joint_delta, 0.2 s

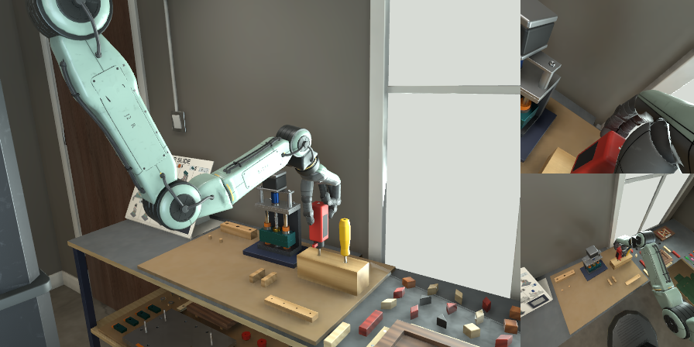R joints 7 15 95 5 -74 -11, 671 -38 204, -2 -2 -100, 100 6 -2, 56, tips 19 18 148, 30 93 150, 8 94 150, -13 49 78. Torso joints 825. Base. Camera -233 -786 641, 66 71 -26, 72 -69 -6

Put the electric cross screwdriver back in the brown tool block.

R500500500500500500499t500501500i500500500m500501500r500499502 B500500500
